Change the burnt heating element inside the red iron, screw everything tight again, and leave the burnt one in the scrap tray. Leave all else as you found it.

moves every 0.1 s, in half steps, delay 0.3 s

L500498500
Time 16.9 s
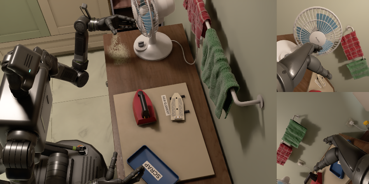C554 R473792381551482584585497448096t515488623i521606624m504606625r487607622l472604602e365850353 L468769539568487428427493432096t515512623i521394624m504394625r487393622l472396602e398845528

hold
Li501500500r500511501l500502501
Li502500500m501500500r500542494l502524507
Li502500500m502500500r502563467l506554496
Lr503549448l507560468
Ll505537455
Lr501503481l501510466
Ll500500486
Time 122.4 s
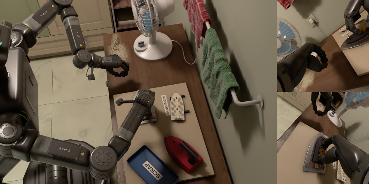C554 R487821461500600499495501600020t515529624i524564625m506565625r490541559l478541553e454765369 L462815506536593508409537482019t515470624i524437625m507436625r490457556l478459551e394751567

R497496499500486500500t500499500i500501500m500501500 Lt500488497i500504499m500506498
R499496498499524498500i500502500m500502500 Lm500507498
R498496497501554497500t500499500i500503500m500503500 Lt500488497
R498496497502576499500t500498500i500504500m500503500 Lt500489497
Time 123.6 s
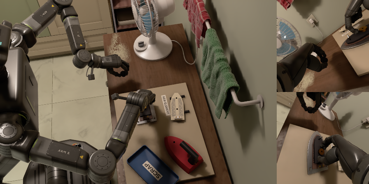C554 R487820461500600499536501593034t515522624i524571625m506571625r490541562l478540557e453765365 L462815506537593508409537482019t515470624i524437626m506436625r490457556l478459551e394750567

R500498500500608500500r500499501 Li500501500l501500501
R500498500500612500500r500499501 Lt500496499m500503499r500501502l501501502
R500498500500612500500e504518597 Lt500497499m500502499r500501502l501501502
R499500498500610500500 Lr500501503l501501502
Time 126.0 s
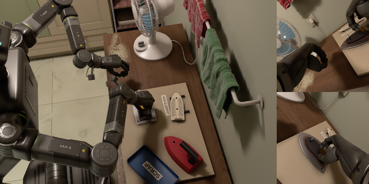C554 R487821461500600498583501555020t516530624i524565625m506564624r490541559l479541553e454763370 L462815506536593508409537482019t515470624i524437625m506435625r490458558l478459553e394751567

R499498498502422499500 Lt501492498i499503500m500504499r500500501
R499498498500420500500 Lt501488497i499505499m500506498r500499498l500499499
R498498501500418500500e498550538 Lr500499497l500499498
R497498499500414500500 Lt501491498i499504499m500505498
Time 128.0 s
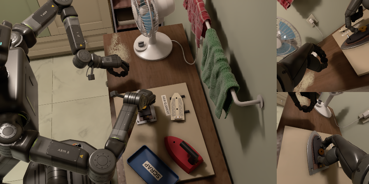C554 R487820461500600499546501589035t515522624i524571625m506571625r490541564l478540557e453763365 L462815506536593508409537482019t515471624i524437625m507435625r490459561l478460555e394751567

R500496500500610500500l501499501 Lt500495499i499502499m500503499
R499498498500612500500e503520592 Lt500496499r499500500
R499500498500612500500 Li500501500r500501502l501501501
R499500498497608499500t500502501i500497500m500496500 Lt500495499i500502500
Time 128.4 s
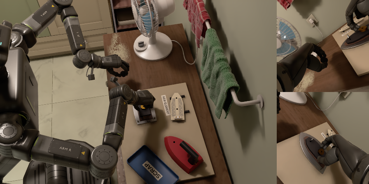C554 R487820461499600499590501543035t515522624i524571625m506571625r490540566l478540559e454766372 L462815506536593508409537482018t515470624i524437625m506435625r490458558l479459553e394751567

R496502497498596501500t500504501i500495500m500495500e490512593 Lt500493499m500504499
R496504497498576501500t500504500i500495500m500494500e494492572 Lr500500499
R498500497500546500500t500506500i500495500m500496500 Lt500495499m500503499r500500499
Rt500503500i500499500m500499500 Lt500496499i500501499r500500501
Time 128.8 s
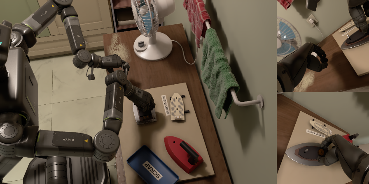C554 R487820461500600501595501469034t515522624i524571625m506571626r490540566l479539560e454771390 L462815506536593508409537482019t515471624i524437626m506435625r490458559l479459553e395751567

Rt500507499i500497500m500497499r500500498l500500498 Lt500497499m500502499l500500501
R498498497498494501500t500507498i500497499m500496498r500500497 Lt500497499r500500502l500500502
R499498498498470501500t500507498m500496499l501500497 Lt500498499i500501500r500501502
R501498497500442500500i499497499r500500497e510484448 Lt500495499m500503499l501500502
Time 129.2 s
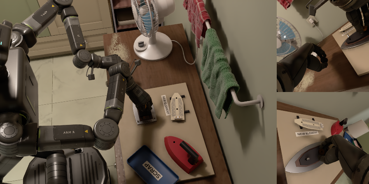C554 R487820461500600500578500438023t515527625i524565625m506565626r490540566l479539560e453770399 L462815506536593508409537482019t515470625i524437625m506435625r490458559l479460553e395751567

R501498497502414499500r500500497l501500497 Lt500491498i499503500m500504499r500500499l501500500
R498498497500398500500r500500497 Lt501489497i499504499m500505498r500499498l500499498
R498498497500390500500 Lt500491498r500500497
R499498498500388500500r499501498l500501499 Lt500494499i499503499m500504499r500499497l500500498
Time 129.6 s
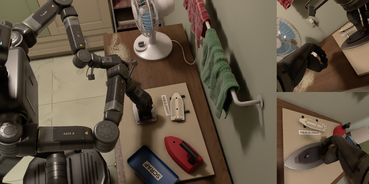C554 R487820461499600499589500454020t515529624i524564625m506564625r490540563l479539557e454769394 L462815506536593508409537482020t515471624i524437625m506435625r490459561l479460555e395751567

R499498498500388500500 Lt500495499
R499498498502392499500 Lt500496499i500501500m500503499r499499500
R499498498503400501500r500501499l500501499 Lt500497499r500500502l500500501
R499498498503412501500 Lm500502499l500500502
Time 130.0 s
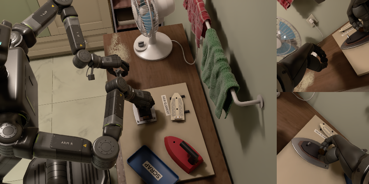C554 R487820461500600499597501524020t516528624i523564625m506563625r490540560l479539554e455766376 L462815506536593508409537482019t515470624i524437625m506435625r490459558l478459553e395750566

R499498498501418502500 Lt500498500i500501500r500501503l501501502
R499498498500420500500 Ll501501502
R499498498502420499500 Lm500501500r500501502l501501502
R499500498502418499500 Lr500500502l500500502
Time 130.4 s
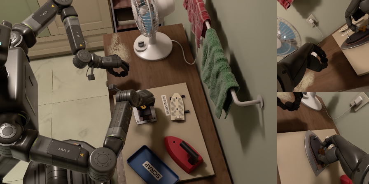C554 R487820461500600499559501581020t516529624i523564625m506563625r490541559l479541553e454763366 L462815506536593508409537482020t515471624i524437626m506435625r490458559l478459554e394750567

R499498498500416500500 Lr500500502
R499500498500414500500 Lt500498499i500500499
R497500499500416500500
R497500499500428500500
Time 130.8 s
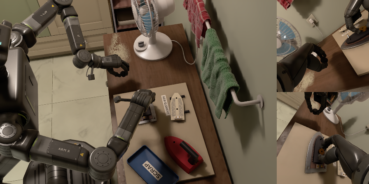C554 R487820461500600499508501600020t516529624i523564625m506563625r490541559l479541553e454764368 L462815506536593508409537482020t515471625i524437626m506435625r490459562l479461556e394750567

R496498497500456500500 Lt500496499m500502499
Lt501492498i499503499m500504498r500500499
Lt501488497i499505499m500506498r500500497l500500498
Lt501486496i499507499m500507497
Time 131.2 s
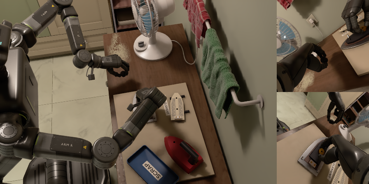C554 R487820461500600500454500589019t515529624i523564625m506563625r490541559l479541553e455767380 L462815506536593508409537482020t515471624i524437625m506435625r490459563l479460557e394750567

Rr500501499 Lt501485496m500508497r500500497l501499498
Rt500503500i500499500m500499500 Lt501487496r500500497l501499498
Rt501500500i500501500m500500499r500499500 Lt501489497i499505498m500506498l501499498
Rt500499500m500501500r500499501 Lt500492498i499503499m500505499r500499497l500500498
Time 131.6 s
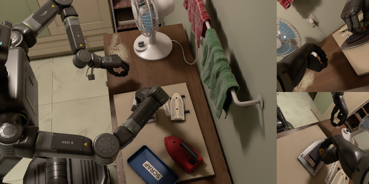C554 R487820461500600500448500585020t515529624i523564625m506563625r490541559l479541553e455767382 L462815506536593508409537482018t515469624i524437625m506435625r490459561l478460556e394750567

Rt500498500i500502500m500502500 Lt500494499i499502499m500504499l500500498
Rt500498500i500503500m500502500 Lt500496499i499502500m499503499r499499499l500500499
Rt500497500i500504500m500504500 Lt500496499i500501500r499500501l500500501
Rt500496500i500504500m500506500r500500502l500499502 Lt500497499m500502499r500500503l500500502
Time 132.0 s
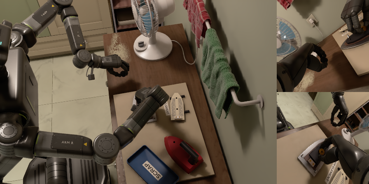C554 R487820461500600500448500585022t515528624i523565625m506564625r490541558l479541553e455767382 L462815506536593508409537482018t515469624i524437625m507435625r490459558l479459553e394750567

Ri500503500l501498503 Lr500500503l501501503
Ri500502500m500503500l501498503 Lt500498500r500501503
Rt501499500r500500502l501499503 Li500500499r500501503l501501502
R499496498500514500500l500500502 Lt500496499
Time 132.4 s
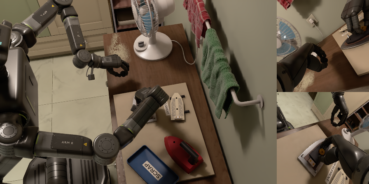C554 R487820461500600500448500585029t514524624i523569625m506568625r490541559l479541553e455767382 L462815506536593508409537482019t515471624i524437626m506435625r490458558l478459553e394750567

R499496498500538500500r500500502l500500502 Lt500497499l500500501
R498496497502564499500r500500502 Lt500496499i500501500
R498494497502584499500l500500502e495486425 Lt501492498i499503500m500504499r500500499l500499499
R496494497502590499500r500500502 Lt501487497i499506499m500507498r500499498l500499498
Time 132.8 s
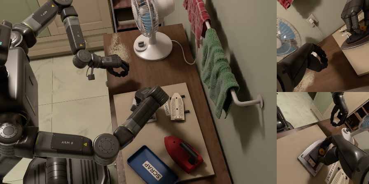C554 R487820461500600500451500587034t515523624i523571625m506571625r490541562l479539557e455767381 L462815506536593508409537482020t515471625i524437625m506435625r490459562l479461556e394750567

R497494499502586499500 Lt501487496r500500497
R496496500503582501500r500500502e493496472 Lt501490497i499504499m499506498r500500497l501499498
R497500499501584502500e489530488 Lt500493498i499503499m499504498r500499497l500499498
R499502498501586502500t500502500i500498500m500498500 Lt500495499i500502500l500499498
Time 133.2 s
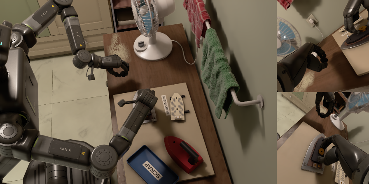C554 R487820461501600499500501600034t515522624i523571625m506571625r490541564l479539559e454764368 L462815506536593508409537482018t515470624i524437625m507435625r490459561l478460555e394751567

R502500499500580500500t500504500i500496500m500495500 Lt500496499i500501500m500503499r500499500l500500499
R500498500502568499500t500504500i500496500 Ll501501501
R500500500502542499500t500504500i500496500m500495500 Lt500496499r500500502
R499500498500518500500t500504500i500496500 Lt500497499m500503499
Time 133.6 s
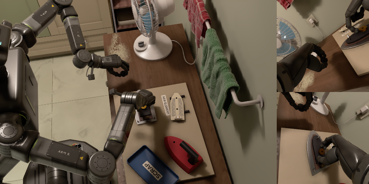C554 R486820461500600499555501584033t515523624i523571625m506571625r490541566l479539560e452767365 L462815506536593508409537482019t515470624i524437625m506435625r490458558l478458553e394750567

Rt500502500i500499500m500499500r500500499 Lm500502499r500501502l500501502
R499496498500496500500t500505499i500498499m500498499r500500497l500501498 Lt500497500i500501500r500501502
R499498498500470500500l501500497 Lt500495499m500503499
R499498498500442500500t500505499i500497499m500497499r500500497l501500497 Lt500492498i500503499m500504499r499500500l500499499
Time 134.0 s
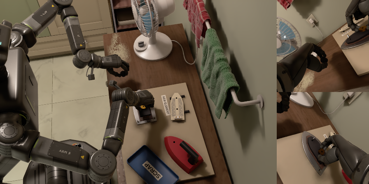C554 R487820461500600500578500562022t515528624i523566625m506565625r490541566l479539560e452770368 L462815506536593508409537482019t515471624i524437626m506435625r490458559l479459554e394750567

R498498497500424500500r499500497l501500498e504476486 Lt500494499i499502499m500503499r499499498
R498498497500418500500l500500498 Lt500496499
R499496498502418499500r500500497l500500498 Lt500497499i500501499m500502499r501500500l501500500
R499498498502416499500l500501498 Li500501500r500501501l501501501
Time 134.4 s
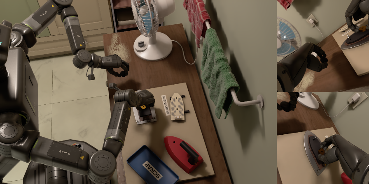C554 R487820461500600499565501576020t515529624i524565625m506564625r491541563l479539557e452768366 L462815506536593508409537482019t515470624i524437626m506435625r490459561l478460555e394750567

R499498498500414500500 Lt500495499m500503499
R497498499500416500500i499497500r500501499l500501499 Lt501491498i499503499m500505498
R497498499500420500500 Lt501489497i499505498m500506498r500499498l500499498
R497498499502434499500 Lt501490498i499504499
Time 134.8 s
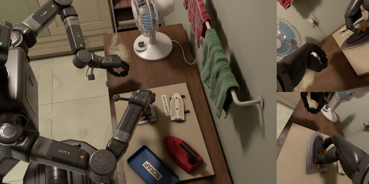C554 R487820461500600499515501599020t515529624i524565625m506564625r490540560l479539554e453766367 L462815506536593508409537482019t515471624i524437625m506435625r490459560l479460554e394751567

R497498499502462499500 Lr500499497l500499498
Ll500499498
Lt500492498i500503499m500505499r500499498
Lt500495498m500504499
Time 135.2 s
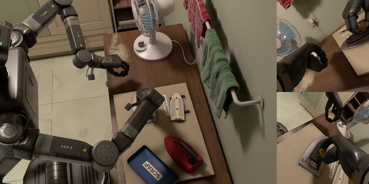C554 R487820461500600500462500593020t515529624i523565625m506564625r490541559l479540553e454769377 L462815506536593508409537482018t515470624i523437625m506435625r490458559l478459553e394751567

Rt501507498i500497499m500497499 Lt499497499i500501500m500503499r500500501l501500501
R499494498t501512497i500494499m500495499r499501499l500501499 Lr500501502l501501502
R499490498t502515496i499493498m500493498r499501498 Lr500501503l501501503
Ri499492498l500501498 Lt500497499m500502499
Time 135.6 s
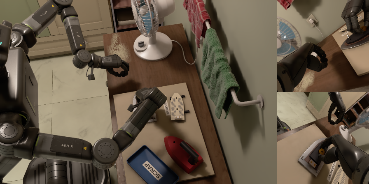C554 R487820461500600500457500590020t515529624i523565625m506564625r490541559l479540553e454769379 L462815506536593508409537482018t515470624i524437625m506435625r490457557l478458551e394751567

Rt501511497i499494498m500495498r500501498 Lr500500502l500501502
R498496497t501508498i499495499m500496499 Lt500498500r500500502
Rt501506498i499497499m500497499 Lt500495499m500503499
Rt501505499m500498499 Lt501492498i500502499m500504499r500500499l500500499
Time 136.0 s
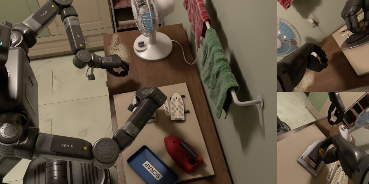C554 R487819461500600500457500590018t516530624i524564625m506563625r490542557l478542552e455768379 L462815506536593508409537482019t515471624i524437626m506435625r490459560l479459554e394751567

Rt500504499i500498499r500500501l501500501 Lt501493498r500500498
Rt500505499i500497499 Lt500495499m500503499l501499498
Rt501508498i499496499m500497499 Lt500494499m500504499
Rt501510497i499495498m500496498 Lt500492498i499503499m500505498r500499498l500499499
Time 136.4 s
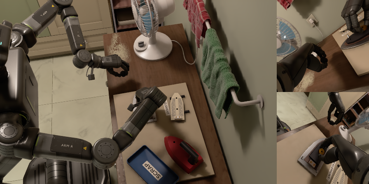C554 R487819461500600500457500590019t516529624i524565625m506564625r490543556l478542551e455768379 L462815506536593508409537482019t515470624i524437625m506435625r490459561l478460555e394751567

R500490496500504500500t501511497m500495498r500500499l500500499 Ll500499499
R500476488500510500500t501511497i499494498 Lt500493498
R503466477499520498500t501515495i499492498m500493497e502478462 Lt500494499i500502500m500504499
R508470461500530500500t502517495i499491498m499492497e496480445
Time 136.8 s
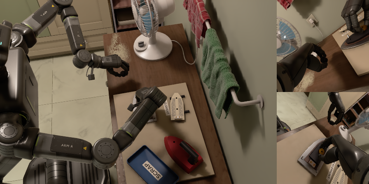C554 R487819461500600500457500590019t516530624i524564625m506564625r490543557l479542552e455768379 L462815506536593508409537482019t515470624i524437625m506435625r490458559l479459553e394751567

R510484448500536500500e491488434
R512494443500538500500r500501499e486494430 Lt500495499
R512502443500540500500t501515496m500493498 Lt500496499i500501500m500503499l500501500
R513504445502540499500t500512496i498492498m500494498 Lt500497499r500501501l500501501
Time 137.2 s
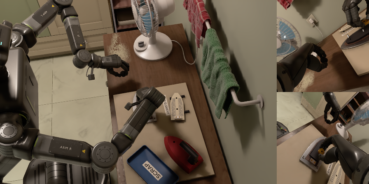C554 R488814457501600499469501595018t516531624i524564625m506563625r490543556l478542551e454765372 L462815506536593508409537482019t515470624i524437625m506435625r490458558l478458553e394751567

R511508446502540499500t500510497i499494498m500495498 Lm500502499r500501502l501501502
R509514447500540500500t500509498i499495499m500496499 Lt500498499i499500499r500501503l501501503
R510518448500540500500t500507498i499496499m501497499 Lr500500503
R511524450500538500500 Lt500498500l500500502
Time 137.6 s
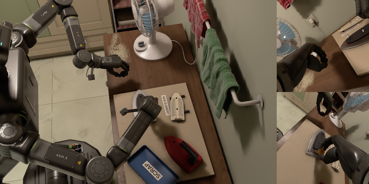C554 R490814446501600500496500600018t516531624i524564625m506563625r490543556l478542551e451764358 L462815506536593508409537482019t515471624i524437626m506435625r490458558l478459553e394751567

R511530455500536500500t500506499i499496499m500498499 Lt501494499i500502500m500503499
R509534463500532500500t500505499e482504471 Lt501488497i500504499m500505498l500500499
R504534475500524500500t500506499r500499501e487504482 Lt501484495i499507498m499508497r500500497l500500498
R499528487500514500500l500500501e493504492 Lt501487497i499506499m499507498
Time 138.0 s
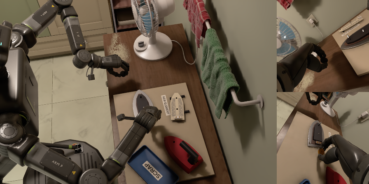C554 R493818436501600500523500597019t516530624i523565625m506563625r490543556l478542551e446765348 L462815506536593508409537482020t515471624i523437625m506435625r490459562l479460556e394751567

R498518497 Lt500490497i499504499m500506498l501499498
R500506500i500497499 Lt500491498r499499497l501499498
Rt500505498 Lt500493498i500503499m500504498l500499498
Rr500500501l501499501 Lt500495499i500502500m500503499
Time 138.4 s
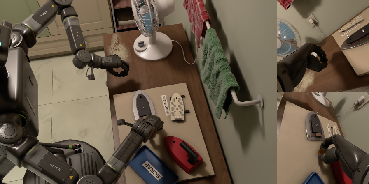C554 R494825430500600500540500592020t515529624i523564625m506563625r490542557l478542551e444766344 L462815506536593508409537482018t515469624i523438625m506435625r490459560l478460554e394751567

Lt500496499i500501500r500500501
Rt501509498i499496499m500497499 Lt500497499i500501500m500503499l501501501
Rt502516496i499492498m500494498 Lm500502499r500501503l501501502
Rt502519494i498491497m500492496r500500499l500501499 Lt500498500i500500499r500501503l501501503
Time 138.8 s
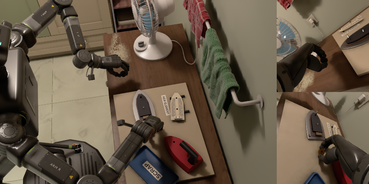C554 R494826430500600499540500592020t515529624i524564625m506563625r490542557l478541552e444766344 L462815506536593508409537482019t515470624i524437625m506435625r490458557l478459552e394750567

Ri498490497
Rt501513496i499492498m500494498 Lt500494499i500501500m500503499
Rt500505499i500497500m500498500 Lt500491498i499502500m500504499r500500499
Rt500499500i500501500m500501500r500500501l500499501 Li499503500r500499498l500499498
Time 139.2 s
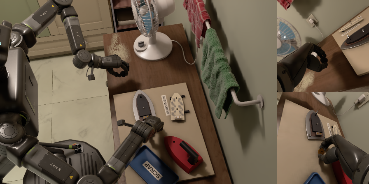C554 R494826430500600500540500592018t515531624i524564625m506563625r490542558l479541552e444766344 L462815506536593508409537482020t515471624i524437625m506435625r490459560l479460554e395750567

Rt500499500m500501500 Lt500494499
Rt500499500i500502500m500502500 Lt500496499i500502500m500504499
Rt500498500i500503500m500503500 Lt500497499m500503499l500500501
Rt500495500i500506500m500506500r500500501l501500501 Li500501500r500501501
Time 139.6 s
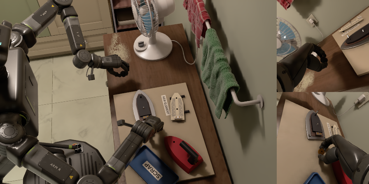C554 R494826430500600500540500592020t515529624i524565625m506564625r490542557l478541552e444766344 L462815506536593508409537482019t515470624i523437625m507435625r490459560l479460555e394750567

Rt500492500i500508500m500507500r500500502l501499503 Lt500497499r500501502l501501502
Rt500494500i500508500l500499504 Li500500499r500501502
Ri500506500r500497504l500499504 Lt500498499m499502499r500500502l501501502
R498498501i500504500r500498504l500499504 Lr500500502
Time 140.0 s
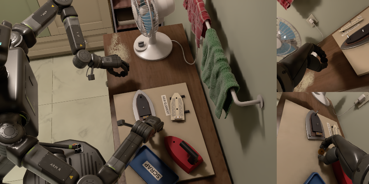C554 R494826430500600500540500592026t515527624i524568625m506568625r490542558l478541553e444766344 L462815506536593508409537482019t515471624i524437626m507435625r490458559l478459554e394750567

Rr500498503 Lt501496499
Rr500500502 Lt501491498i499504499m500504499
Rr500500502 Lt501486497i499507499m500507498r500500498l500499498
Rt500502500m500499500 Lt501482495i499509498m500509497r500500497
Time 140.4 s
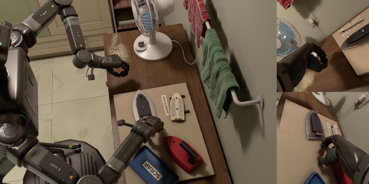C554 R494826430500600500540500592038t515521624i524576625m506573625r490540563l478539558e444766344 L462815506536593508409537482020t515471624i524437625m506435625r490459562l479461556e394750567

Rt501510499i500495500m500495499r500501499l501501499 Lt501484496i499508498l500500498
R497490499t501509499i500496500m500496499 Lt500490498i499504499m500506498r500500497l500499498
R497474499t500498500i500502500m500504500r499500500 Lt500493498i499503499m500504498l500499498
R497458506500508500500t499485501i500510500m500513501r500500502l500500501 Lt500495498i499502499m500503499r500499498l500499498
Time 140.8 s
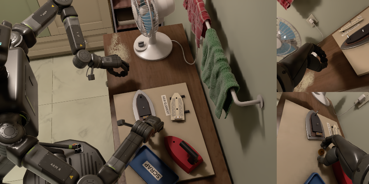C554 R494826431500600500540500592039t515521624i524577625m506572625r490540565l478539559e444766344 L462815506536593508409537482017t515469624i524438625m506436625r490459561l479460555e394750567

R494450522500520500500t499481501i500511500m500515501r500500502 Lt500496499i500502499
R490452535500532500500l500499501 Lt500496499i500501499m500502499r500499501l501500501
R488460544502538499500t500493500m500505500 Lt500497500i500501500r500500502l501501502
R486470549502542499500 Lr500501503
